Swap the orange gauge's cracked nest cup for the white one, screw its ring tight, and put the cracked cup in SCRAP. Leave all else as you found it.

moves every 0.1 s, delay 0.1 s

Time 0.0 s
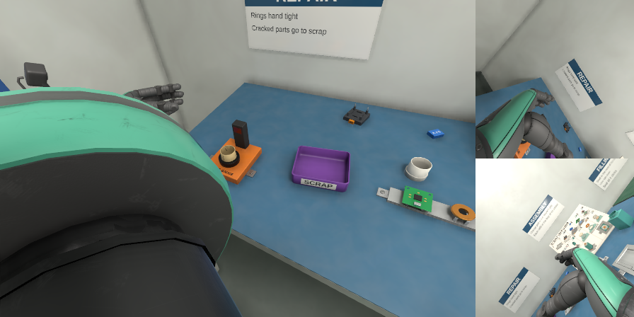C544 R580563261469488594595491530096t515488623i521606624m504606625r487607622l472604602e524596143 L463557356598506517518479404096t515512623i521394624m504394625r487393622l472396602e456608274 E557540

hold
E491499
E468496
E435491
E402486
E377483
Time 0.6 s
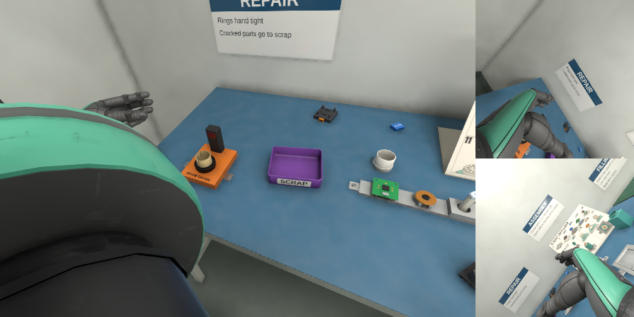C544 R574563274454488588589491545096t515488623i521606624m504606625r487607622l472604602e538596148 L443557348594506533533479408096t515512623i521394624m504394625r487393622l472396602e449608266 E548539

E365481
E367482
E383484
E412488
E448493
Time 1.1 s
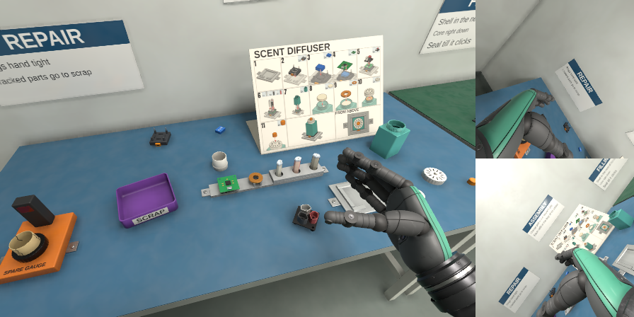C542 R531564310409488539541491591096t515488623i521606624m504606625r487607622l472604602e582597189 L383558286553506585584479449096t515512623i521394624m504394625r487393622l472396602e439609226 E509533

hold
hold
hold
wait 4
Rr500498500
Ri501500500m501500500r500475500l501490505
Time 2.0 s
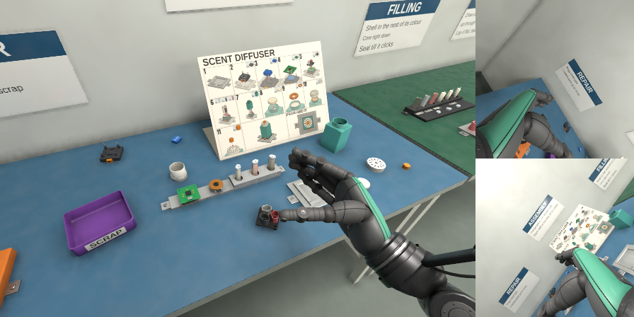C541 R521564313405488528529491595096t515488623i521606624m504606625r487607622l472604602e587597200 L377558270542506591589479460096t515512623i521394624m504394625r487393622l472396602e440609218 E501532

Ri502500500m502500500r501445484l504460505
Rr502440459l507438484
Rr503461446l506447457
Ri501500500r502487461l503474456
Rl500497472
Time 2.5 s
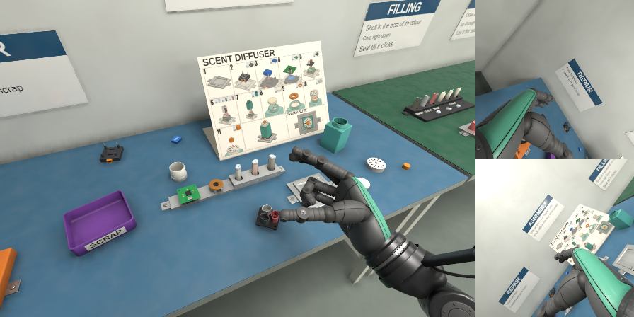C541 R521564313405488528529491595096t515488623i523606624m506606625r490540576l479538578e587597200 L377558270542506591589479460096t515512623i521394624m504394625r487393622l472396602e440609218 E501532

Rr500500495l500501492
hold
R500499501500500501500r500500499l501500498
R500497503499499504500
R499495505497498509500
R499493508495497513500e501504512
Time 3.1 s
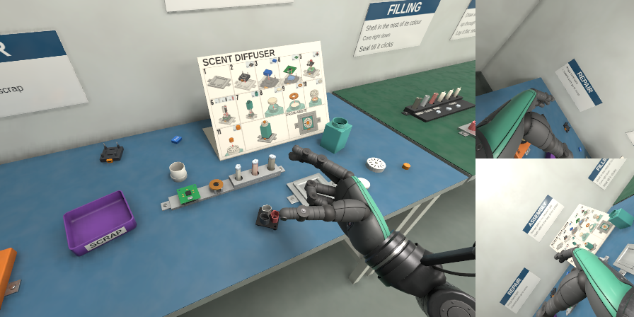C541 R521563313405485527528492596096t515488623i524605624m506606625r490540566l479539560e587598201 L377558270542506591589479460096t515512623i521394624m504394625r487393622l472396602e440609218 E501532

R499490512494496517500e503505517
R500489516492495521500e501505520
R501488519490494524500e500506523
R501488522488493527500e501506527
R501489527486492530500e501505531
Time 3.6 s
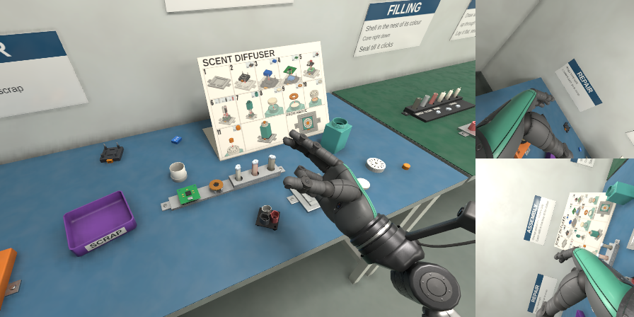C541 R521558319411460523521510597096t515488623i524605624m506606625r490540566l479539560e587601210 L377558270542506591589479460096t515512623i521394624m504394625r487393622l472396602e440609218 E501532

R502490531484491532500e502503534
R502491535481490533500
R501494539478489535500
R498495543476488538500
R492498545474487540500
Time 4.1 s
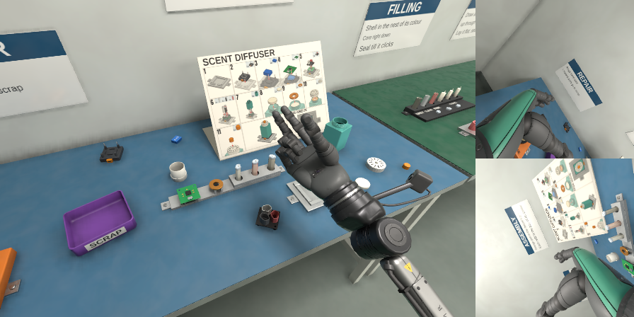C541 R523550338447421530482545587096t515488623i524605624m506606625r490540566l479539560e587602230 L377558270542506591589479460096t515512623i521394624m504394625r487393622l472396602e440609218 E501532

R482501546471486540500e488495546
R472504545469485540500e487491548
R462508541466484538500e486487549
R454511537464483534500
R446515531463483530500
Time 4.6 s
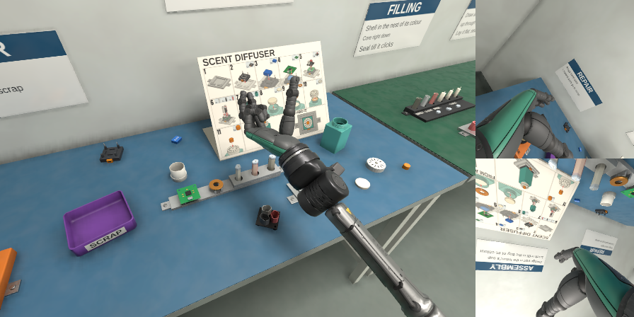C541 R513552364496426568425547547096t515488623i524605624m506606625r490540566l479539560e579600254 L377558270542506591589479460096t515512623i521394624m504394625r487393622l472396602e440609218 E501532

R443517523462484527500
R441518515461486523500
R442518507461488518500e485466541
R446519500462490513500e488462539
R453519495463492510500e487461534
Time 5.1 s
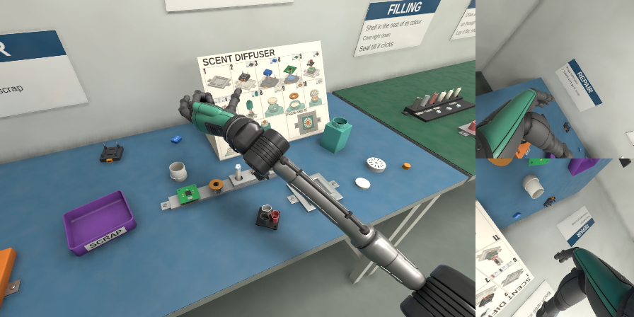C541 R483564377496487599402519498096t515488623i524605624m506606625r490540566l479539560e570586278 L377558270542506591589479460096t515512623i521394624m504394625r487393622l472396602e440609218 E501532

R459517490464495507500e486462529
R467514488467497504500e486462524
R475513486469499502500e487463520
R482510486472502501500e488465516
R487508487475503499500e489468513
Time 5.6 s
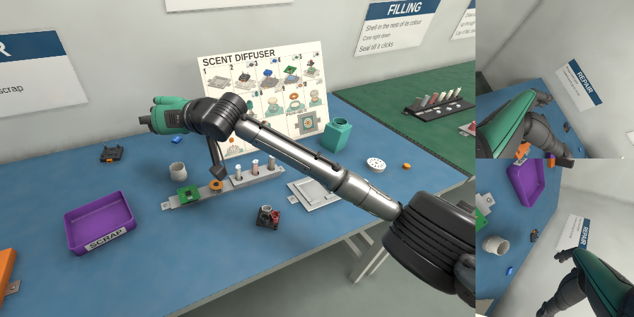C541 R462575372487547587401500485096t515488623i524605624m506606625r490540566l479539560e562567293 L377559270542506591589479460096t515512623i521394624m504394625r487393622l472396602e440609218 E501532

R491504488478504498500e490471510
R495502489482505498500e491475508
R497500491485504498500e493479505
R499500493488504499500e494483504
R500499495491503499500e495487502
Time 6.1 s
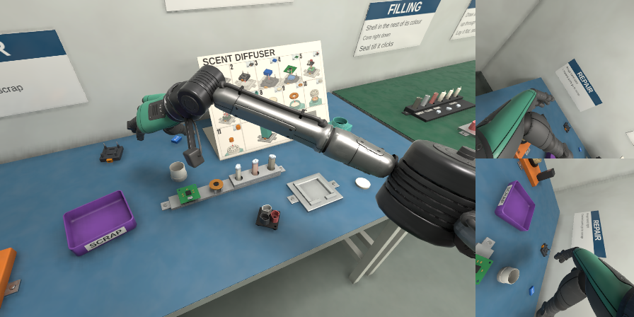C541 R458579365495577564400499494096t515488623i524605624m506606625r490540566l479539560e557551298 L377558270542506591589479460096t515512623i521394624m504394625r487393622l472396602e440609218 E501532

R500499497494502499500e497491501
R500499498497502499500
hold
hold
hold
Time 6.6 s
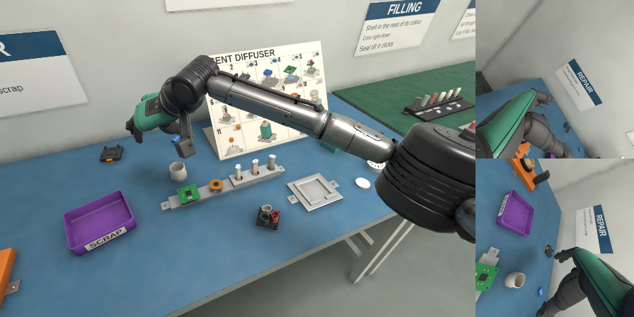C541 R458579363499583556400500498096t515488623i524605624m506606625r490540566l479539560e555547298 L377558270542506591589479460096t515512623i521394624m504394625r487393622l472396602e440609218 E501532

hold
Lr500504501
Li501500500m501500500r500524499l501512505
Li502500500m502500500r501558481l504543504
Lr502560455l507563481
Li502500500r503539449l506551456
Lr502512467l503523457
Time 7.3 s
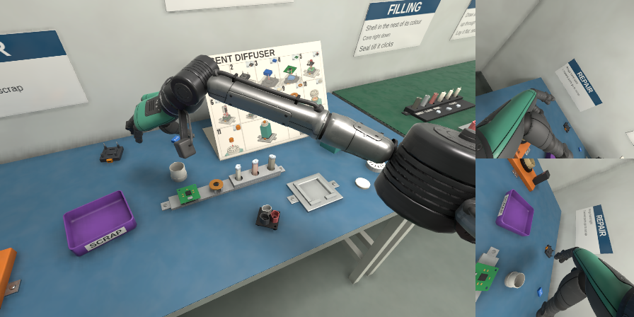C541 R458579363499583556400500498096t515488623i524605624m506606625r490540566l479539560e555547299 L377558270542506591589479460096t515512623i523395624m506394625r488449604l476438606e440609218 E501532

Ll500502474
Lr500500498l500499494
Lr500499495l500499496
L501498502500501501500
L502495506501502502500r500500498
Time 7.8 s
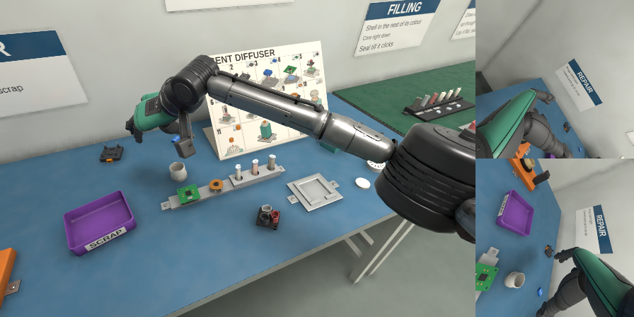C541 R458579363499583556400500498096t515488623i524605624m506606625r490540566l479539560e555547299 L377558270542506591589479460096t515512623i524395624m506394625r490460569l478461562e440609218 E501532

L503492511502504503500r500500499
L505488517503506505500
L507483522505507507500
L510479526505509508500e485500518
L514476530506511510500e481499521
